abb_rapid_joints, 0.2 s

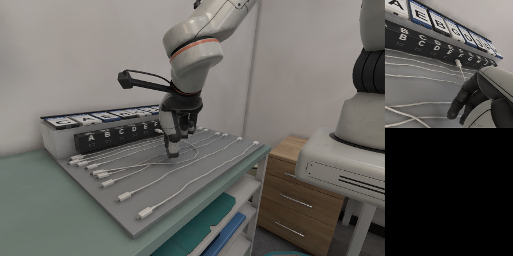R joints -53 25 117 -71 63 113, 470 300 49, 5 -5 -100, 80 -60 7, 7, tips 24 46 155, 25 87 156, 9 62 106, -14 57 94, -31 55 85. Torso joints 507. Base. Camera 122 627 254, 62 -74 -27, -76 -65 5
MoveAbsJ [-53.4,24.8,117.5,-71.3,62.9,113.0], vmax, fine, tool0;
g_MoveTo 6.7;
Set_thumb [24.1,46.2,154.8];
Set_index [25.3,86.7,156.3];
Set_middle [8.7,61.8,105.6];
Set_ring [-14.0,56.9,94.0];
Set_little [-30.6,55.2,84.5];
Set_torso [507.5];
Set_base [0.0,0.0,0.0];

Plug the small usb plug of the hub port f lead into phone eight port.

MoveAbsJ [-53.3,25.3,117.3,-71.3,63.0,113.2], vmax, fine, tool0;
Set_thumb [24.2,46.5,154.0];
Set_index [24.7,86.1,156.2];
Set_middle [8.3,62.1,105.1];
Set_ring [-14.0,56.9,94.1];
Set_little [-30.3,55.3,84.6];
Set_base [0.0,-0.1,0.0];
